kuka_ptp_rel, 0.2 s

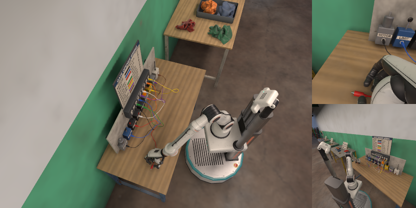R joints -26 25 112 -70 20 125, 664 267 23, 15 43 -89, 82 -56 -13, 13, tips 24 42 155, 25 92 156, 9 62 105, -14 57 94, -30 56 85. Torso joints 466. Base. Camera 560 721 1819, 2 -50 -87, -100 5 -5

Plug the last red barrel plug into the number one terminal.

PTP_REL {A1 -0.33, A2 2.02, A3 -0.87, A4 -3.47, A5 -0.27, A6 4.03}
GRIP(13.8)
